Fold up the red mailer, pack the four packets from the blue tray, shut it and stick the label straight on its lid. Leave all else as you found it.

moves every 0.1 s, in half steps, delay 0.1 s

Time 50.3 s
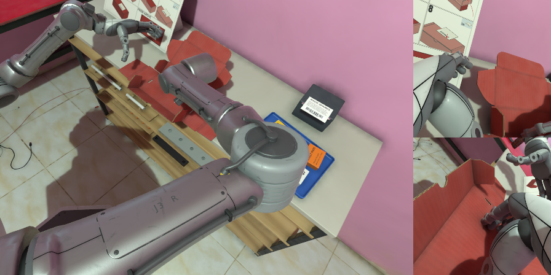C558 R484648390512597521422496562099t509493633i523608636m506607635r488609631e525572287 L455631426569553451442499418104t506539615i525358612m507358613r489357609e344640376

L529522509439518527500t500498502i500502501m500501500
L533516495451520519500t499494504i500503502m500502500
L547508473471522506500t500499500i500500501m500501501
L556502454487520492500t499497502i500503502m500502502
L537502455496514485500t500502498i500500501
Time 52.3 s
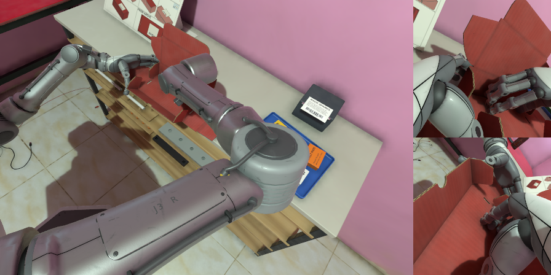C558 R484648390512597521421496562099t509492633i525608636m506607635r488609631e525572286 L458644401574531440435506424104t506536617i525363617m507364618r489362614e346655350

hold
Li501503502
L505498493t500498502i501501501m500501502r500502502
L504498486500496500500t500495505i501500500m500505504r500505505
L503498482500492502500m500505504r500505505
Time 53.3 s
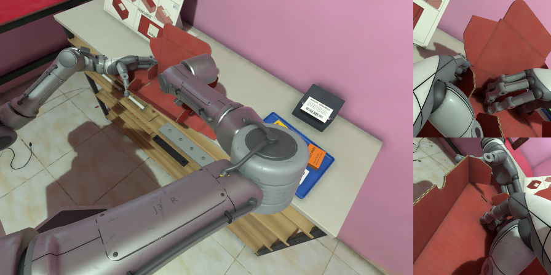C558 R484648389511597521421496562101t509491633i526609636m506607635r488609631e525572286 L458644399576530442438504421104t506534620i525362616m507371625r489372622e346656347

L504492515491500503500r500504503
L504494517491500503500t499494503i500503502m500502501r500498498
L502494514493500503500t499495502m500503502
L500494510t499495502
L501496504498498502500t499496502i500502501m500502501r500499500
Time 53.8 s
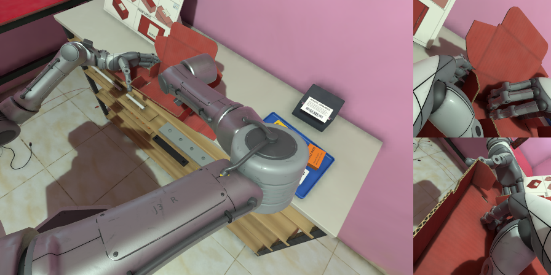C558 R484649390512597521422496562101t509491633i525609636m506607635r488609631e525572287 L458642403575528440438496422104t507527626i524365618m506374627r489374623e347655351

Lt499496502i500503503m500503502r500502502
L500500500500500500500t499495502i500505503m500504502
Lt499492504m500504502
Lt499491504
Lt499490504i500503502m500503501r500501501
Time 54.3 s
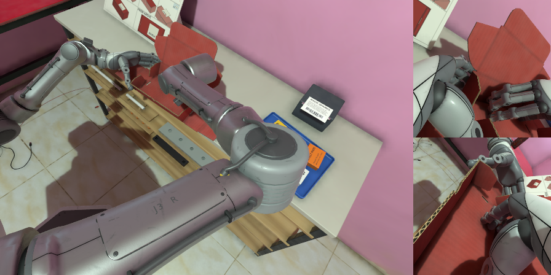C558 R484649390512597521422496562101t509491633i525609636m506607635r488609631e525572287 L458642404575527440438496421104t507525627i524368621m506377629r489376624e347655352

L502500498t499489504m500503501
Lt498490504i500503502m500504501
Lt498490503m500504501
Lt498489503i500503501m500505501
Lt498488503i500503501
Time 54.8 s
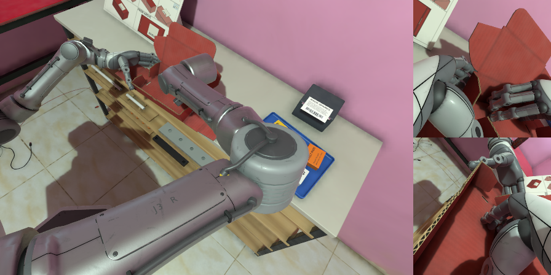C558 R484649390512597521422496562101t509491633i525609636m506607635r488609631e525572287 L458642404575527440438496421104t507521628i524370622m507378629r489376625e347654352

Lt497488503i500504502m500506501r500501500
Lt497487504i500504503m500506502r500501501
Lt497487504i500505503m500507503
Lt496486503m500507502r500501501
Lt496486503i501504502m500507502
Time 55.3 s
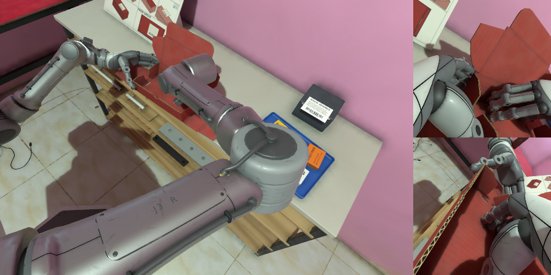C558 R484649390512597521422496562101t509491633i525609636m506607635r488609631e525572287 L458642404575527440438496421104t508515630i524375625m507381631r489377626e347654352

Lt496485503m500507502r500501501
Lt496483502i500507504m500511503r500503501
Lt496482501m500511503r500504502
Lt495482501i500507503m500512503r500504502
Lt494485501i499508503m500511503r500503502
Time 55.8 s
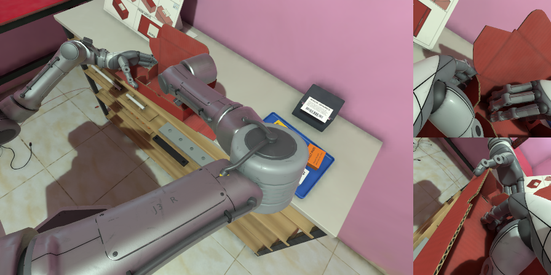C558 R484649390512597521422496562101t509491633i525609636m506607635r488609631e525572287 L458642404575528440438496421104t510506632i525382629m507386633r489381628e347654352

Lt494483501i499508503m500511502r499503502
Lt494481501i499507503m500511502
Lt494480501i500505502m499511501r500502501
Lt493478502i500506503m499513502r500504501
Lt493478502i501508503m499518501
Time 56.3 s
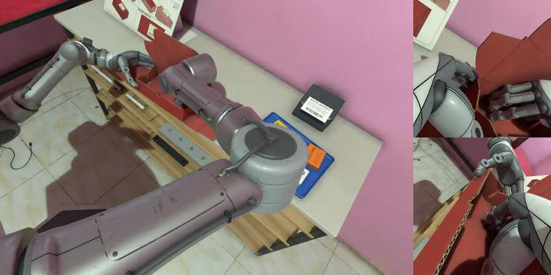C558 R484649390512597521422496562101t509491633i524609636m506607635r489609631e525572287 L458642404575528440439496421098t510504632i524390632m507389634r489385630e347655352

Lt493471504i501512505m499519501r500506501
Lt495464499i500519505m499525499r500509501
Lt495463499r500507501
Lt495463498
L505502493t494463499r500506501
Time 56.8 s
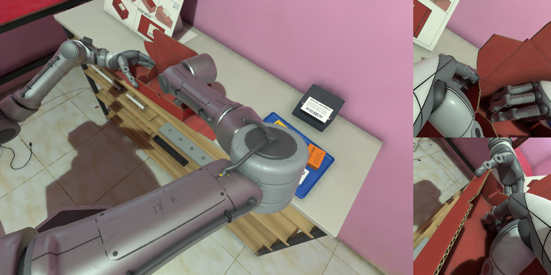C558 R484649390512597521422496562101t509491633i524609636m506607635r489609631e525572287 L458642404575527440439496421097t510505633i525392635m507392635r489390631e347654352

R501510496e500500500 Lt494463499m499522499
R501482492499500504500 Lt493463499i500517503e511502496
R502450490 Lt493463498r501507502
R502426490502498502500t500504501 Lt492463498
R500420490502496502500t499496499i500500499m500501500 Lt492463498
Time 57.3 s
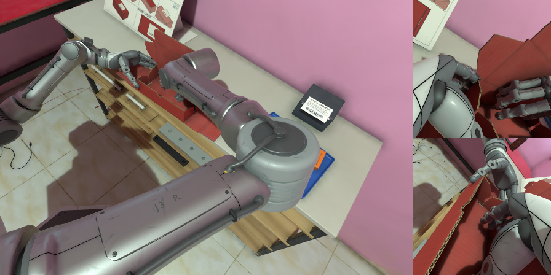C558 R484642389511597520422496562094t510498635i525608636m506607635r489609631e526568286 L459642404575527440438496421097t510505633i526392635m508392635r489389631e348655351

R502420490 Lt492464498m499523498r500506502
R501428492500498500500i500502499 Lt491464498
R501458494i500503499 Lt491464498
Ri500504498 Lt490464498
Lt490465498m499523498
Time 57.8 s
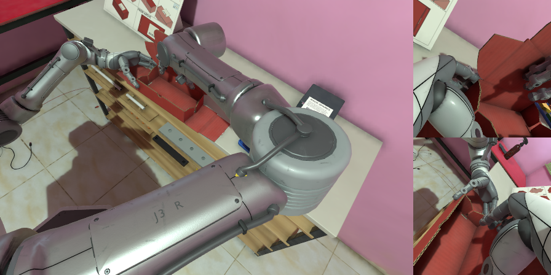C558 R484626387510597521420495560096t509494634i524604637m506608635r488609631e528558282 L459642404575527440438496421097t510504633i526391635m508391635r489389632e348655351

Lt490465498
Lt489465498r501507502
Ri501508498 Lt489465498
Ri501507498 Lt489465497
Rt500499500i501507498m500501500r500490501 Lt488465497r500508502
Rt500498500m500503500r499463493 Lt488465497
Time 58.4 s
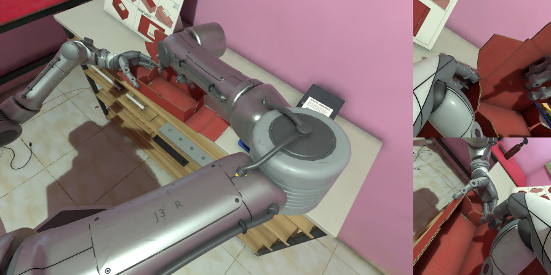C558 R484626387510597521420495560099t509494634i525610636m506608635r488609631e528558282 L459642404575527440439496421097t510504633i526391635m508391635r490389632e348655351

Rt500497500m500504500r500437464 Lt488465497i500518503
Rt500497500i500501500r501446446 Lt488466497m499523498
Rr502472453 Lt488466497
Lt488465497
Rr501499492 Lt488466497
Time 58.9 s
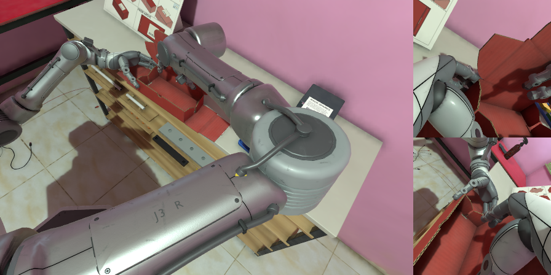C558 R484626387510597521420495560104t509490633i525611635m507612636r489542579e528558282 L459642404575527440439495421097t510504633i527391635m508391635r490388632e348655351

Rt500501501r500501494 Lt488466497
R505492483502518510500t501505501i500498500m500497500 Lt488466497
R512484459508548528500t501508501i500494500m500493500 Lt488466497
R517480444510566538500t502511501i500492500m500490500 Lt488465497
R515482442510568542500t501508500i501493499m500489500 Lt488466497m498522498
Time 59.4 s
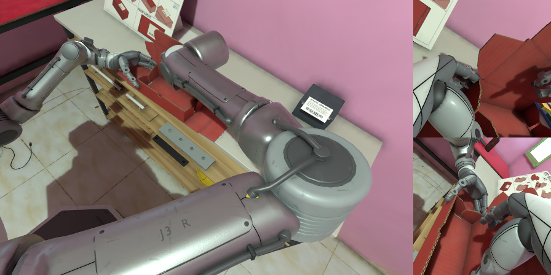C558 R486624382503597523437484576095t510495634i525606637m506608635r489543571e531559275 L459642404575527440438495421097t510504633i527391635m509391635r490388632e348655351

R518490450510568542500i501493499m500489500 Lt488466497
R522496459508566542500i500492500m500489500 Lt488466497
R526504465503566545500t500501498i500490500m500489500 Lt488466497
R529512466501568547500t501505500i500489500m500489500 Lt489466497
R529518468501566547500t501508500i500489500m500489500 Lt489466497
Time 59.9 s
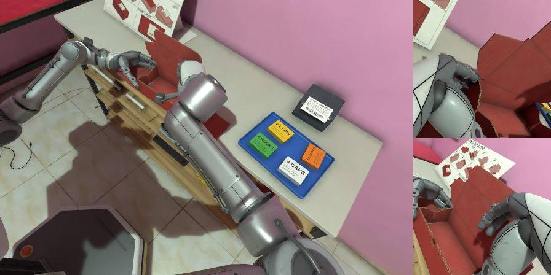C558 R491622371481592533504467594072t511503634i526592636m506590636r489543571e535587250 L459642404575527440438496421097t510504633i527391635m508390635r490388632e348655351

R527520472499562546500t502510500i500490500m500495500 Lt489466497
R521518479498554538500t502510500i500495500m500495500 Lt489466497
R512512488498542526500t502511500i500496500 Lt489466497i499519503
R504506501498532516500t500503500i500497500m500496500 L498500498t489466497
R502504510497524510500t500512499i499492499m500493498r500500498 L496500497500502500500t489466497
